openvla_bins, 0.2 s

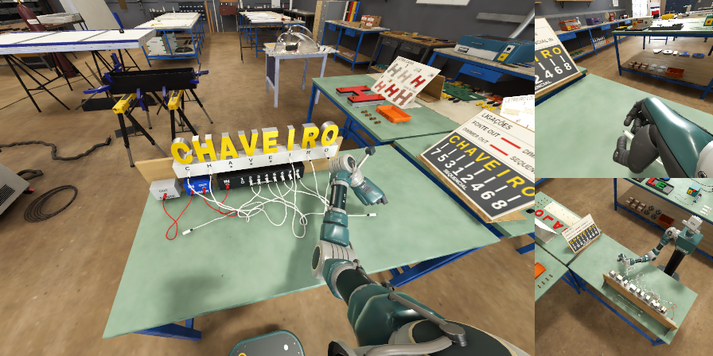R 429 68 715, 55 27 79, 49 67 -56, 10, tips 17 29 106, 18 65 108, 6 43 74, -10 40 66, -21 39 60. Base. Head -11 46. Camera 666, 0 -70 -72

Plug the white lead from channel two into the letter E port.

130 157 136 123 147 154 28 128 128 128 128 128 128 128 128 128 128 128 128 128 128 128 128 128 128 128 128
